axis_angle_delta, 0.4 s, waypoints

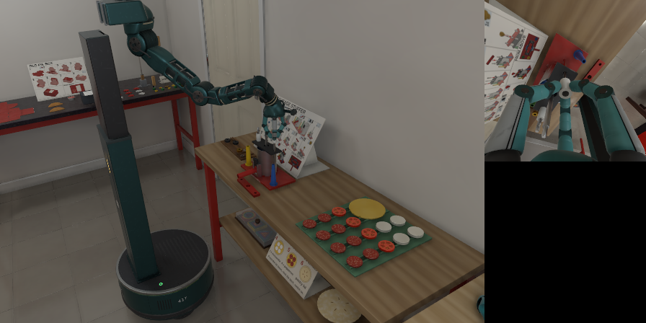R 478 -419 227, -2 -1 -100, -100 0 2, 15, tips 0 -16 152, 14 8 152, -13 7 152. Base. Camera -345 -1714 906, 40 79 -46, 88 -48 -5

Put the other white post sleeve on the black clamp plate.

position: 0.0 0.0 -1.8; gripper: 0.0; thumb: 0.0 0.9 -0.4; index: -1.4 -0.9 -0.8; middle: 1.3 -0.7 -0.7
base: 0.0 0.0 0.0
